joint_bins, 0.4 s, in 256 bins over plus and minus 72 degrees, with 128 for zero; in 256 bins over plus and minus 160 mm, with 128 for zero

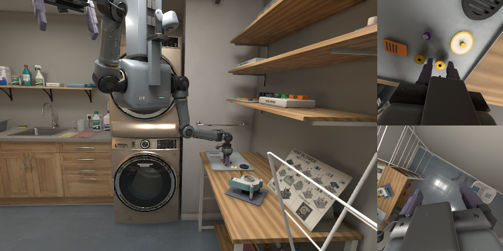R joints 152 -1 114 79 75 40 -165, 508 -500 1645, 43 0 -90, 0 -100 0, 94. L joints 0 6 71 78 -23 -83 9, 188 633 928, 0 0 -100, 84 -55 0, 37. Torso joints 778. Base. Camera 1054 -633 1515, -71 68 -19, 69 72 3

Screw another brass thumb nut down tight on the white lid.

128 128 128 128 128 128 128 255 126 131 125 121 124 134 134 100 128 128 128 128
